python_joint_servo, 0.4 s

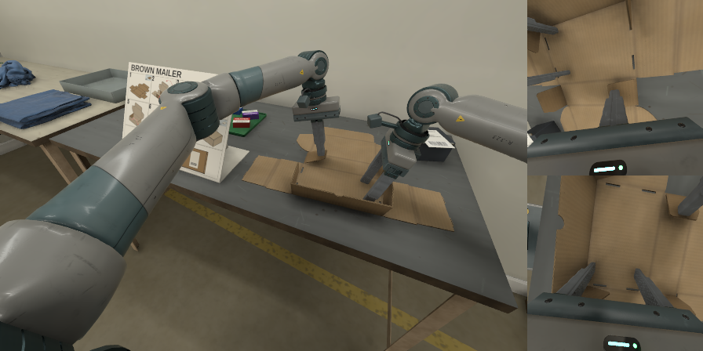R joints 94 28 -87 89 -81 84 -29, 654 -78 17, 0 21 -98, 100 0 0, 92. L joints 95 16 -86 55 -78 87 -139, 769 68 43, 0 -26 -97, -1 97 -26, 0. Torso joints 501. Base. Head 20 39. Camera 133 30 437, 73 27 -63, 35 -94 0
right.servo_j([1.637, 0.489, -1.525, 1.558, -1.413, 1.460, -0.505])
right.gripper.move(0.092)
left.servo_j([1.652, 0.273, -1.494, 0.968, -1.365, 1.527, -2.428])
left.gripper.move(0.000)
torso.move(0.501)
base.move(0.000, 0.000, 0.000)
head.move(0.357, 0.681)

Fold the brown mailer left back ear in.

right.servo_j([1.620, 0.490, -1.534, 1.560, -1.427, 1.442, -0.505])
left.servo_j([1.624, 0.246, -1.500, 0.956, -1.380, 1.496, -2.419])
torso.move(0.500)
